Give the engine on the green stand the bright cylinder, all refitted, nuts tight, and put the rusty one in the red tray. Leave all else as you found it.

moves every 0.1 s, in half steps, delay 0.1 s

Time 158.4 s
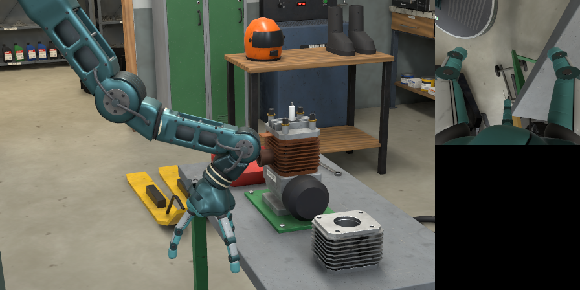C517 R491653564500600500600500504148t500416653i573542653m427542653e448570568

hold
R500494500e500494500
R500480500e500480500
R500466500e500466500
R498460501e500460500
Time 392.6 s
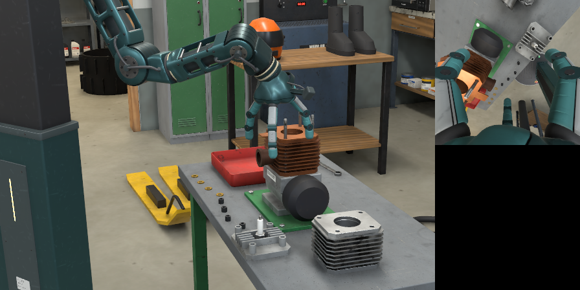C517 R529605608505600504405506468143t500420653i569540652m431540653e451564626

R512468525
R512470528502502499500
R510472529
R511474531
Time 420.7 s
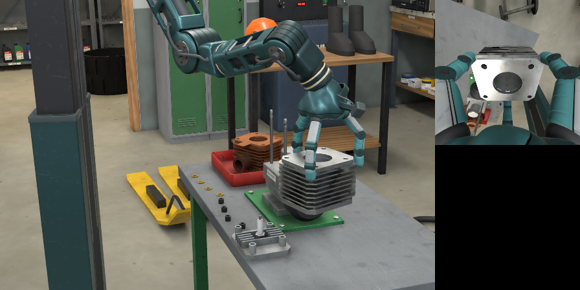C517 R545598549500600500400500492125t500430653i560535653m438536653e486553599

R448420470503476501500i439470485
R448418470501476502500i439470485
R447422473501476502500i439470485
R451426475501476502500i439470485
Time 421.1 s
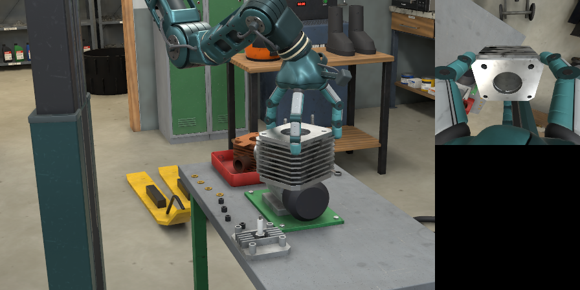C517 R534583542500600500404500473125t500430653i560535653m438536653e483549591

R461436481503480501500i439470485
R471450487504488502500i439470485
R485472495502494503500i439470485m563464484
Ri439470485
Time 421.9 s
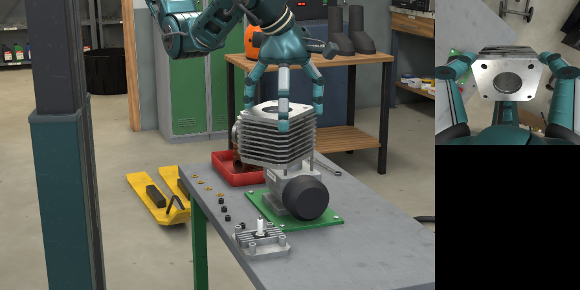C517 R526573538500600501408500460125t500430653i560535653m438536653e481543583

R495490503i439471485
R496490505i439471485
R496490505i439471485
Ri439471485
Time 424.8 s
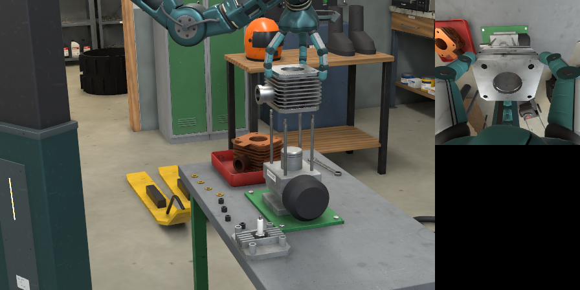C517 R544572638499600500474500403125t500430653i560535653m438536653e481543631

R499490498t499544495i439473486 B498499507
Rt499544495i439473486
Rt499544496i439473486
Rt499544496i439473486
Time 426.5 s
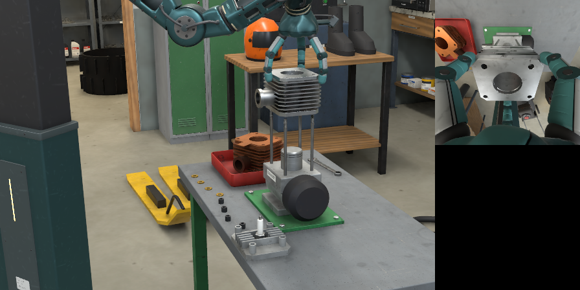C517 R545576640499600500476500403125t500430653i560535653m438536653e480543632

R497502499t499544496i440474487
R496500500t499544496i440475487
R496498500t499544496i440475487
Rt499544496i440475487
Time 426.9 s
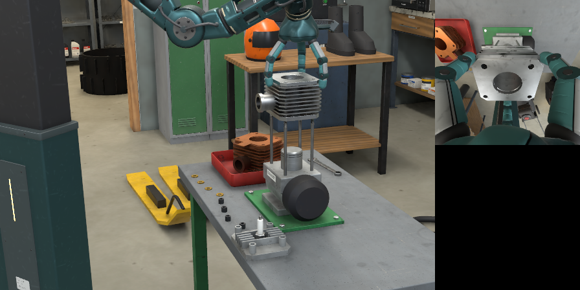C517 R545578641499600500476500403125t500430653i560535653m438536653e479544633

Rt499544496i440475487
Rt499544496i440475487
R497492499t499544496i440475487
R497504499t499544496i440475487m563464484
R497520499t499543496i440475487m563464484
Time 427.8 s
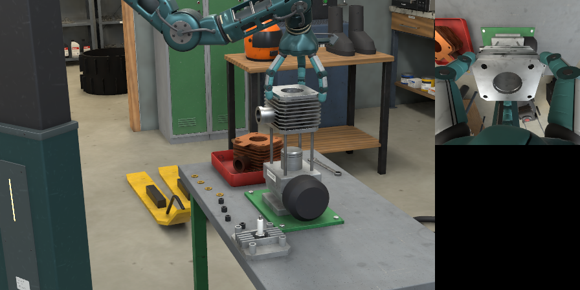C517 R545587641499600500476500403125t500430653i560535653m438536653e478546633

R498536501t499543496i440475487m563464484
R497542499t499543496i440476487m562465485
R497550499t499543496i440476487m564463482
R499552498t499543496i440476487m565463482
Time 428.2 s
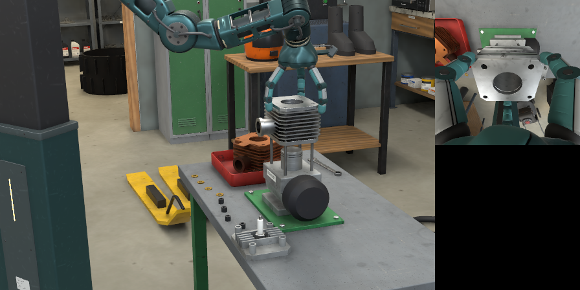C517 R545595641500600500476500403125t500430653i560535653m438536653e477547633

R500546500t499543496i440476487m564463483
R500538500500500500500t499543496i440476487m562465485
R499532498t499543496i440476488
R500528500500500500500t499543496i440476487m563464484
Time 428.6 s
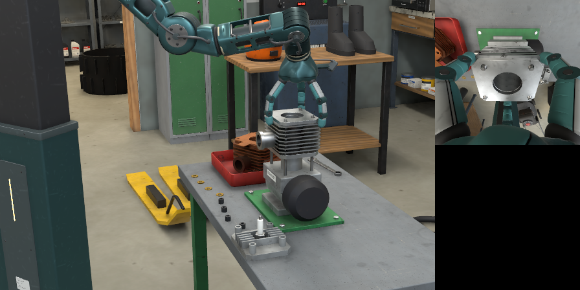C517 R545603641500600501476501403125t500430653i560535653m437536653e476548633

R502528499t499543496i440477487m564464483
R502528499t499543496i440477487m562464485
R502526499t499543496i440477487
R502528499t499543496i440477488
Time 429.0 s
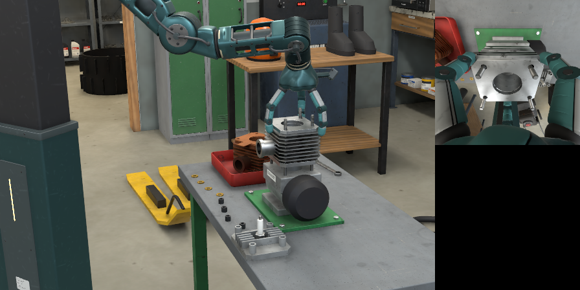C517 R545608641499600501476501403124t500430653i560535653m437536652e476548633

R503530501t499543496i440477488
R503532501t499543496i440477487m563464484
R503534501t499543496i440477488m562464485
R504532500t499543496i441477488
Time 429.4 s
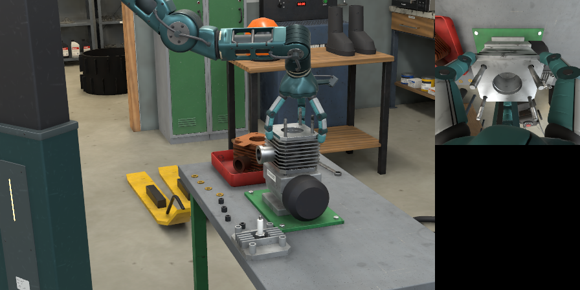C517 R545612641499600501476500403124t500430653i560535653m437536652e477547633

R504524500500500496500t499542496i441478488
R503520501t500546494i442466485m562464485
R503514501500498500500
R502506499
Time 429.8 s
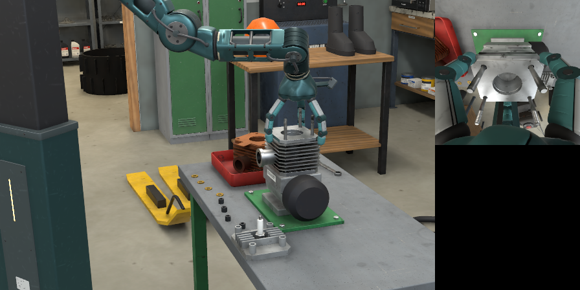C517 R545613641500600500476500403124t500431653i560534653m437536652e477547633

R500498500501500502500
R499490498499500503500
R499488498
hold
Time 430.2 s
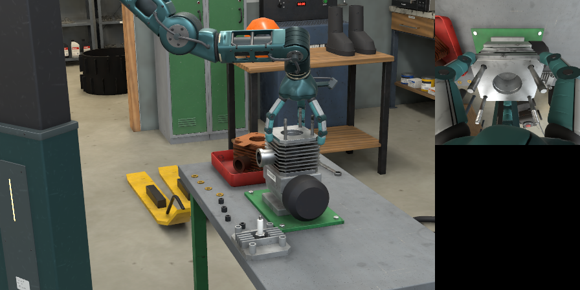C517 R545613641499600500476500403124t500430653i560535653m437536653e476548633

hold
R500494500500500500500t500526500i466480498m536479499
Rt500502501i497498501m503498501
Rt500499500i501500500m499500500
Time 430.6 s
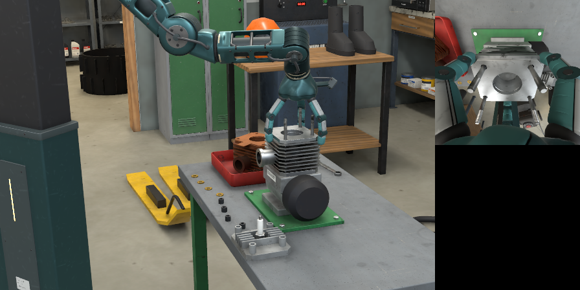C517 R545613641500600500476500403125t500430653i560535653m437537653e475549633

Rt500499500i501501500m499501500
Rt500499500i501501500
Rt500498500i502501500m499500501
Rt500490500i507504500m494503501
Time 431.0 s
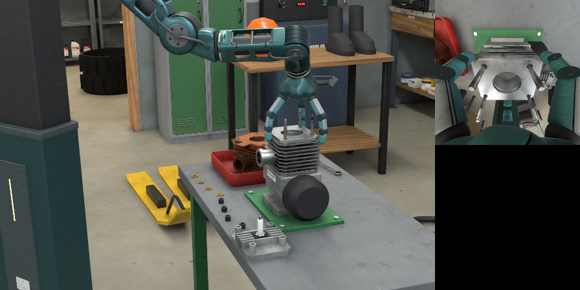C517 R545612641500600500476500403131t500427653i562536653m434538652e476548633

Rt500492499m493504500
Rt500496499i504502499m497502499
Rm502499500
Rm503498500
hold
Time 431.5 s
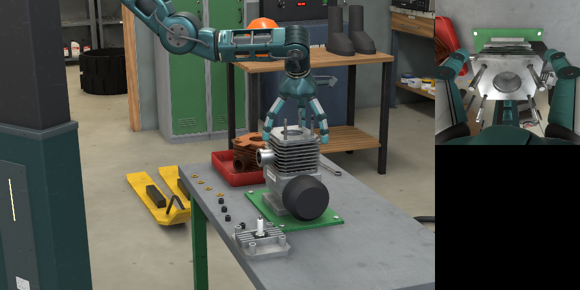C517 R545612641500600500476500403144t500420652i568539653m430541653e476548633

hold
Ri501500500
hold
R501502502
R503502501
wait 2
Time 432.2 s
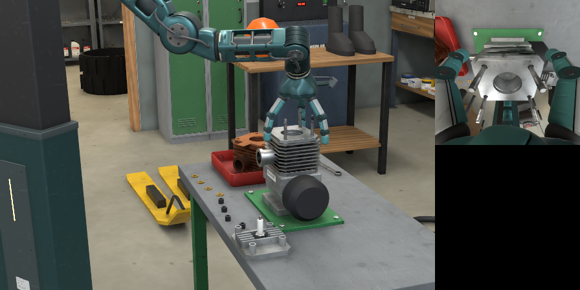C517 R545613641499600500476500403143t500420652i569540652m431540653e476548633

hold
R498480501
R498458501
R500446500
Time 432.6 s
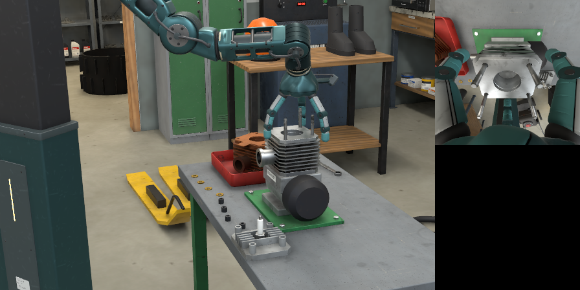C517 R545609641500600500476500403143t500420652i569540652m431540653e476548633

R500444500500498500500
R500446504501496497500
R499450510501494495500t500503500i497499500m502499500
R497462518503488489500t500509500i493496500m507496500
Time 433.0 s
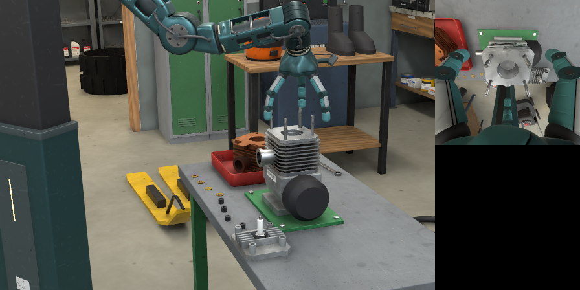C517 R545598641501600500478501403143t500420652i569540652m431540653e476548633

R495472524504482484500t500512500i490494500m510494500
R494478529504482484500t500510500i490494500m510494500
R495478531504482484500t500506500i490494500m510494500
R495480531503482482500t500504500i490494500m510494500
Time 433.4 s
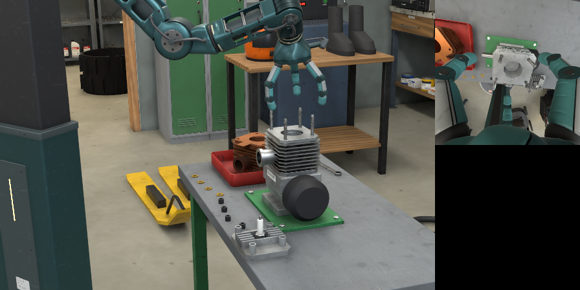C517 R545591647513599504490505401117t500433652i558533653m442533653e472551635

R495480531503480482500t500505500i490494500m510494500
R495482531503482482500t500507500i490494500m510494500
R494482534503482482500t500508500i490494500m510494500
R491486533503482482500t500509500i490494500m510494500
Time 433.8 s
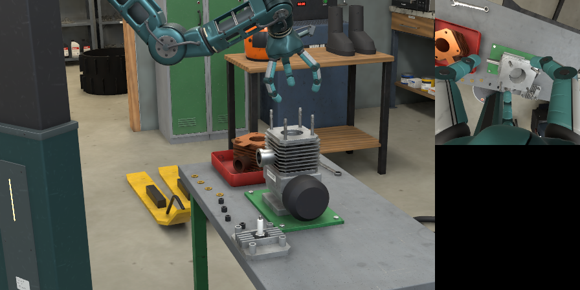C517 R544587654526596509505508400093t500440652i545526653m455526653e468555637

R491486533503482482500t500509500i490494500m510494500
R490490531503482482500t500508500i490494500m511494500
R489492529503482482500t500510500i489494500m511494500
R489496529505482481500t500512500i489494500m511494500
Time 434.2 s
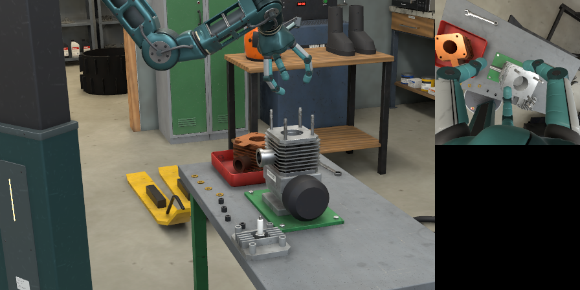C517 R542584661538591516521508402067t500451652i533519653m467519653e464558639

R490500527505482481500t500512500i489494500m511494500
R487504526505484481500t500512500i490494500m510494500
R486508524504484479500t500512500i495497500m505497500
R487512521504484479500t500512500i496498499m504498499
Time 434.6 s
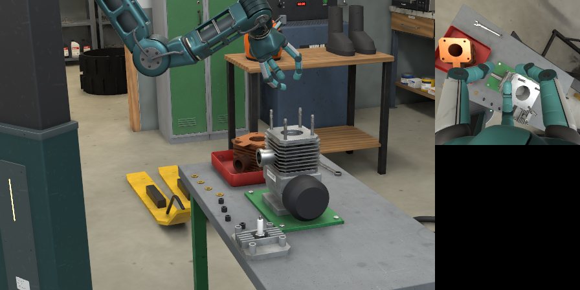C517 R540584668548584524534507406037t500467652i521512653m480512653e458562640

R485516518502484480500i499499499
R483518519504484479500t500508497i486492494m514492494
R483520519504484479500t500501500i499499500m501500500
R482524517504486479500t500504499i497498499m504498499
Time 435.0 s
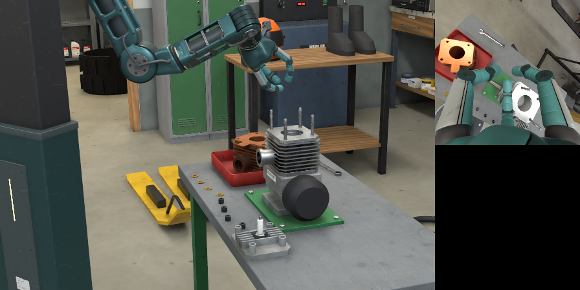C517 R537587672558575533546503412017t500479651i513507650m488507650e450566641

R480526517504486479500t500515494i486492491m514492491
R480526517504486479500t500501501i504502502m496502502
R480528517504486479500
R479530515506486478500
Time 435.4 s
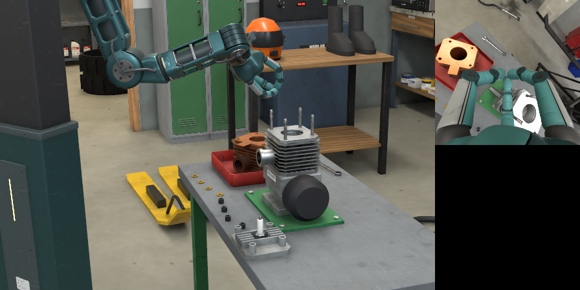C517 R533593676565564542556497417010t500484650i511506649m490506649e442569641

R479532515506486478500
R479532515503488477500
R477532516503488477500
R475532517503488477500
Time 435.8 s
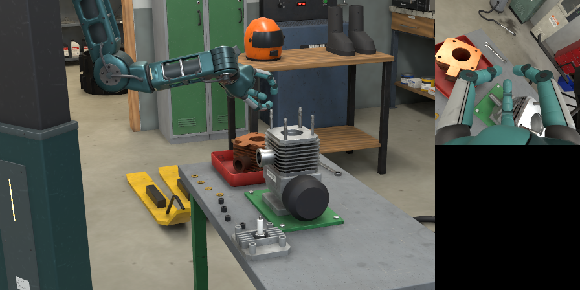C517 R528599680570551550563490423024t500480652i517510653m483510653e434571641

R475532517503488477500
R475534517505488476500
R473534518505488476500
R473534518502490476500
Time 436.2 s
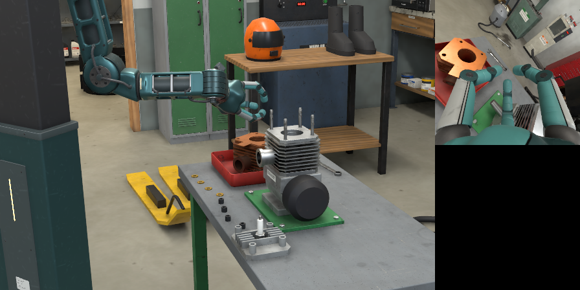C517 R523606684573536558567481428024t500480652i518510653m483510653e428572641

R473534518502490476500
R472534519502488476500
R471534517502488476500
R471534517502490476500
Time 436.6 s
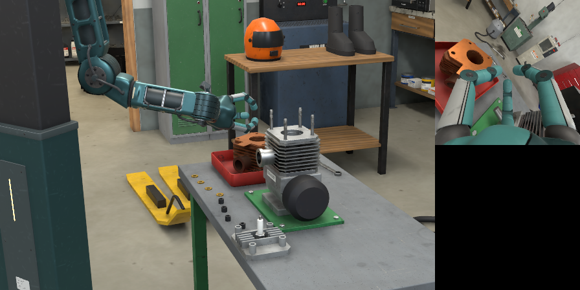C517 R516613688573521565568469433024t500480652i518510653m483510653e425572642

R469532518502490476500
R470532520502490476500
R470532520500490477500
R471530517500492477500
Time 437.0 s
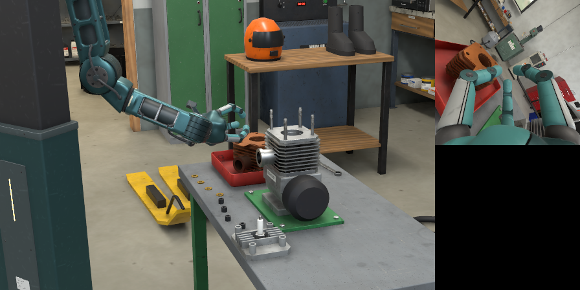C517 R510620692571506570566458438024t500480652i518510653m483510653e425572642

R474526515500494479500
R484516509500496488500
hold
hold
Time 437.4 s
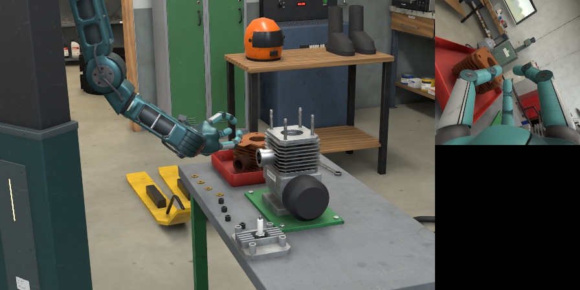C517 R505625695568498573563450440024t500480652i518510653m483510653e429572642

hold
hold
R498504501
R498518501e497518499
R500534500e497536499
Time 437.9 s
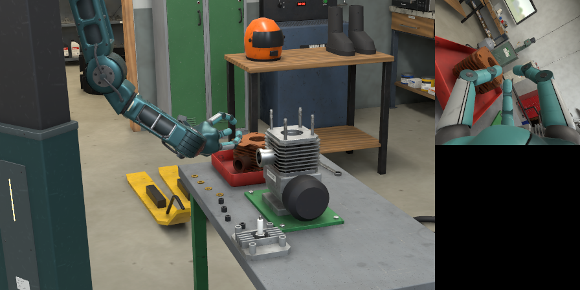C517 R505625695568498573563450440024t500480652i518510653m483510653e429572642

R502546499e502544499
R502548499e507542500
R500546500e504540500
R500538500e496542500
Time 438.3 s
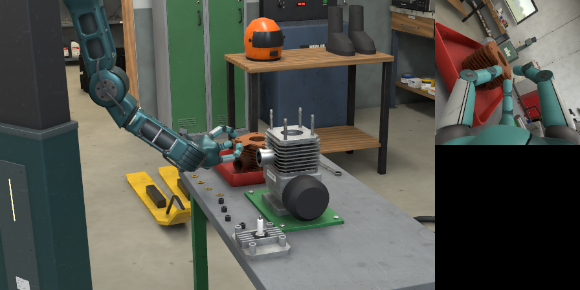C517 R505635695568498573563450440024t500480652i518510653m483510653e430580642

R500522500e488534500
hold
hold
hold
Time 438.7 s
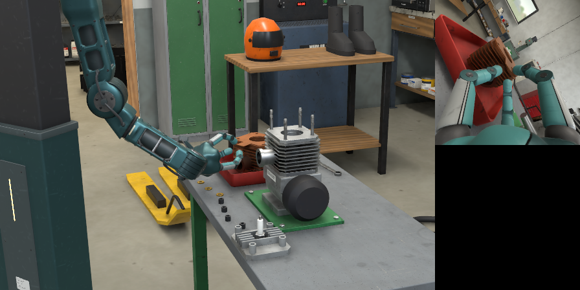C517 R505639695568498573563450440024t500480652i518510653m483510653e428587642

hold
hold
R510500513
R520500523499500498500
R524500525
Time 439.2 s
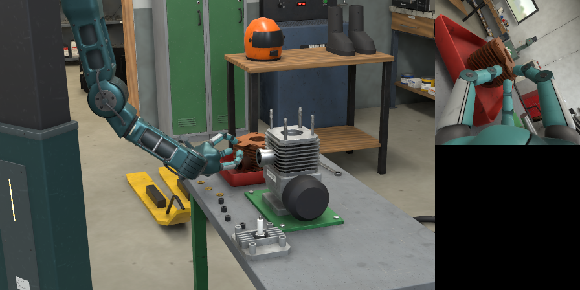C517 R506639696568498573563450440024t500480652i518510653m483510653e429587642

R520500523
R520498523
R518500519
R512500512
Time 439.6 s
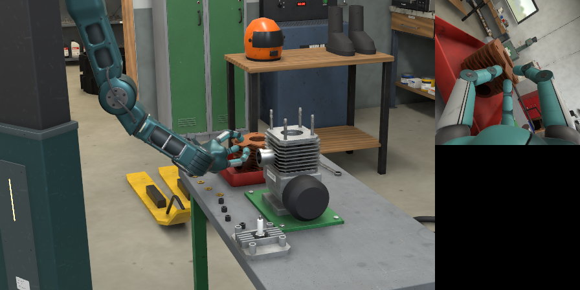C517 R511639701568498573562450440024t500480652i518510653m483510653e435585644

hold
hold
Rt500503500i497499500m503498500
Rt500505500i496497500m505497500
Rt500505500i495497500
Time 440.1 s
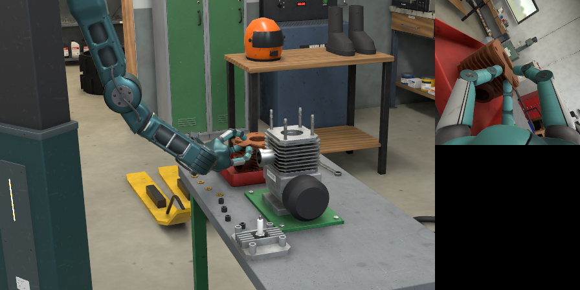C517 R512639703568498573562450440023t500480652i517510653m483510653e438585645

Rt500505500i495497500m505497500
Rt500505500i495497500m505497500
Rt500505500i495497500m505497500
Rt500505500i495497500m506497500
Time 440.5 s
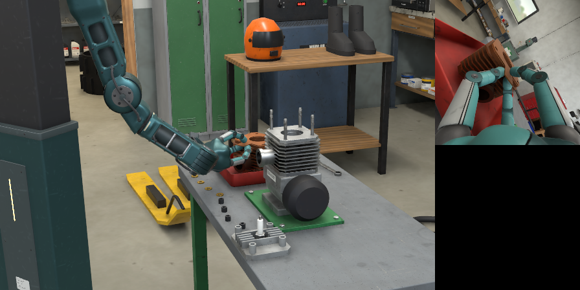C517 R512639703568498573563450440010t500487653i511507653m489506653e438585645

Rt500501500i497498500m506497499
Rt500507496i489494493m511494493
Rt500522486i471483476m527484477
Rt500532475i460477456m538478458
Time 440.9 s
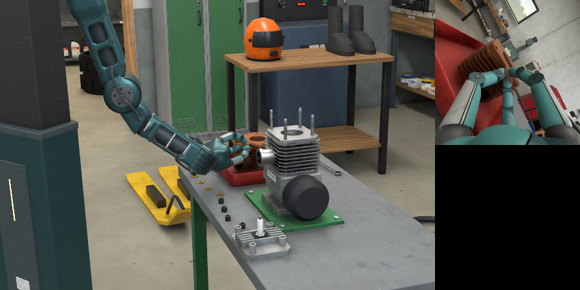C517 R512639703568498573562450440000t500492652i509505653m494504653e438585645

Rt500533473i458476451m540477454
Rt500528478i462478461m536479462
Rt500522484i467481470m531482471
hold
hold
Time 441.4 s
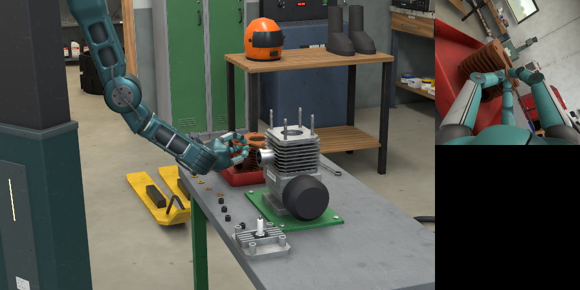C517 R512639703568498573563450440000t500494650i508505652m495503651e438585645

R500488500502500499500
R500478500504500495500
R499472498506500494500
R500470500506500494500i467481470
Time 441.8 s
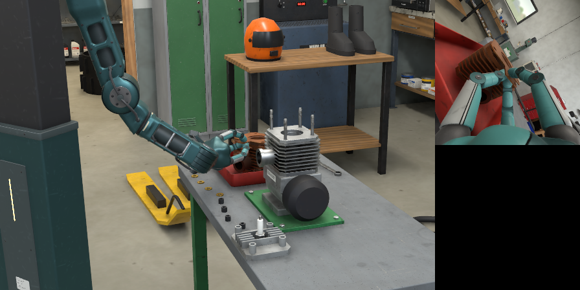C517 R512637703568496573562450440000t500494650i508505652m495503651e436585644

R498472501506500494500t500525481i464479465m534480466
R498476501506500494500t500528478i461477459m537479460
R500486500t500531474i458476453m539477454
hold
